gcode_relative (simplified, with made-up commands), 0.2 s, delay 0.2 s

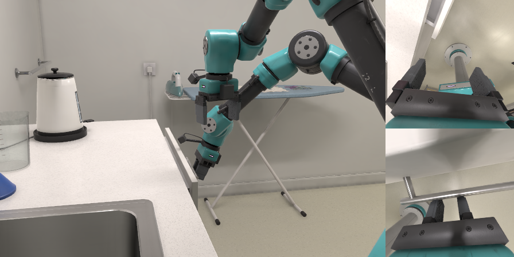R 768 -114 789, 26 29 -92, 76 -65 1, 30. L 573 56 1053, 0 0 -100, -36 -93 0, 94. Camera -2 897 1289, 60 -76 -26, -79 -62 0

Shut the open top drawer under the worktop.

T1 G91 G1 X16.0 Y17.5 Z-0.5 A0.7 B-0.7 C0.5 S29.6
